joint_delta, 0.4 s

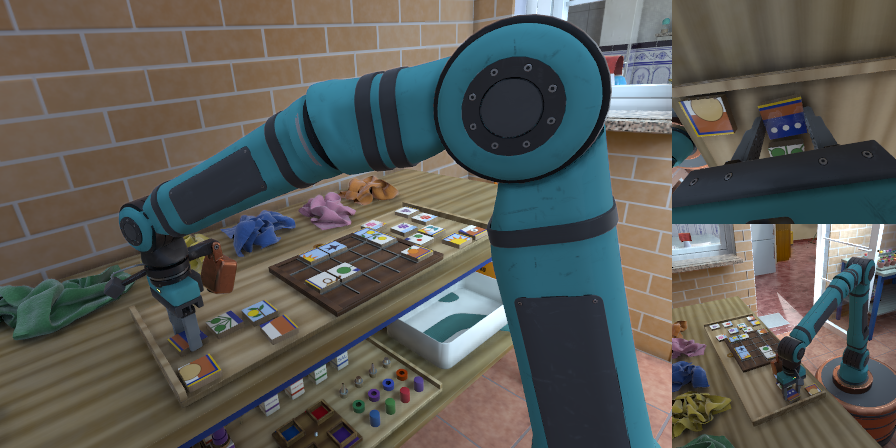R joints -28 9 104 0 68 107, 646 308 30, 0 0 -100, 98 18 0, 53. Camera -20 380 457, 79 -49 -37, -55 -83 -9

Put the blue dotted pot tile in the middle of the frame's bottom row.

R501493482500525494490
